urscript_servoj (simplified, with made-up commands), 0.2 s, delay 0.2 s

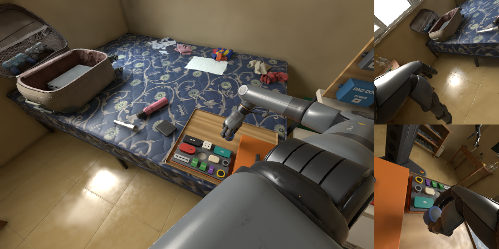R joints -24 74 6 94 112 -78 -101, 325 -502 109, 1 -1 -100, 7 100 0, 38, tips 17 18 123, 26 73 125, 6 72 124, -13 41 59. L joints -19 51 33 136 59 -85 14, 419 439 334, 0 0 -100, -100 0 0, 96, tips 17 13 122, 29 -106 123, 6 -107 125, -18 -107 121. Torso joints 473. Base. Head -38 50. Camera 111 -48 724, 51 -40 -76, -62 -79 0
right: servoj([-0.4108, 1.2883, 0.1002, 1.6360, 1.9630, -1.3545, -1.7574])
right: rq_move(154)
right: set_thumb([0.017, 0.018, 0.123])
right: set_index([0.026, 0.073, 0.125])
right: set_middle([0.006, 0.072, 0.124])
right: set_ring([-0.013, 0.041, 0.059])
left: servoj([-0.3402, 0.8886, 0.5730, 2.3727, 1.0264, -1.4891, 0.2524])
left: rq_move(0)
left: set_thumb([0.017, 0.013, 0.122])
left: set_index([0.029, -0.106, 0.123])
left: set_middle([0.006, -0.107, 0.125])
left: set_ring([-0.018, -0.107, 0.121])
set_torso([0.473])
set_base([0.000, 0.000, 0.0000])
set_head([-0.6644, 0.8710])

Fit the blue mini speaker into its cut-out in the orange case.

right: servoj([-0.4823, 1.3008, 0.0791, 1.9286, 1.8966, -1.1193, -1.4431])
right: rq_move(194)
right: set_thumb([0.019, 0.037, 0.119])
right: set_index([0.025, 0.062, 0.123])
right: set_middle([0.006, 0.063, 0.121])
right: set_ring([-0.013, 0.041, 0.057])
left: servoj([-0.3377, 0.8910, 0.5771, 2.3733, 1.0308, -1.4933, 0.2539])
set_torso([0.471])
set_base([0.000, 0.000, 0.0001])
set_head([-0.6629, 0.8710])
